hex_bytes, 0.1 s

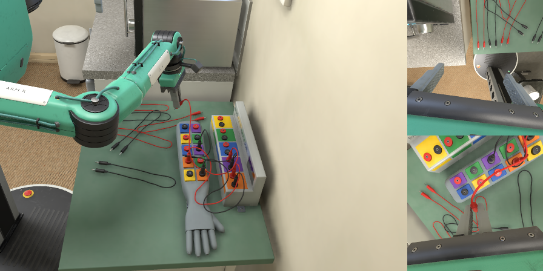R -15 738 968, 19 98 -4, -24 1 -97, 11. L -270 519 1190, 0 100 0, -12 0 -99, 110. Camera 931, 6 67 74, 100 -10 0

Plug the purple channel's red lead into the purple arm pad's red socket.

8757A481D8228C578DFFF800800800800800800000
